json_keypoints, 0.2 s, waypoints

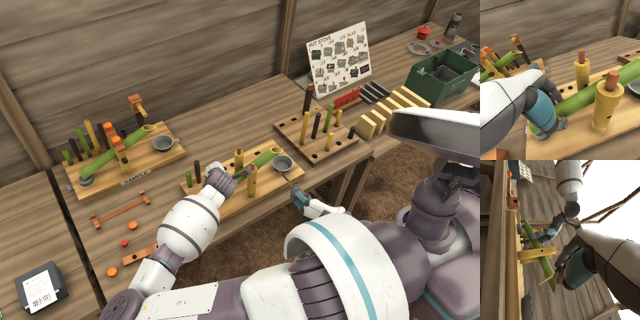R 468 -48 927, 97 3 -26, 13 80 58, 11, tips 21 40 153, 30 72 155, 6 71 154. L 625 169 892, 8 -31 -95, -98 -17 -2, 33, tips 21 -29 153, 30 -82 155, 5 -82 154. Base. Camera -143 450 1985, 60 -26 -76, -39 -92 1
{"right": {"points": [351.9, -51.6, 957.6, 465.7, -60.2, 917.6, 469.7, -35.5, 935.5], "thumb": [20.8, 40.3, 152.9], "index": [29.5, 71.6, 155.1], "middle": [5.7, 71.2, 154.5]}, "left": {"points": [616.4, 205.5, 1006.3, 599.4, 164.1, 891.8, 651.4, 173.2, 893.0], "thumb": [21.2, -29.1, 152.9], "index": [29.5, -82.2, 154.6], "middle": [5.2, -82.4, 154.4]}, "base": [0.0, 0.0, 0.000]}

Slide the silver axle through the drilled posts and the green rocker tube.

{"right": {"points": [322.7, -21.9, 935.4, 440.8, -19.7, 912.0, 441.0, -3.1, 923.2], "thumb": [24.3, 64.3, 144.6], "index": [28.8, 53.2, 147.9], "middle": [6.4, 63.2, 151.1]}, "left": {"points": [617.2, 205.2, 1007.5, 607.8, 164.9, 893.3, 645.0, 171.4, 894.2], "thumb": [23.6, -54.3, 146.3], "index": [29.1, -65.1, 149.5], "middle": [6.3, -73.8, 151.2]}, "base": [0.1, 0.1, 0.000]}
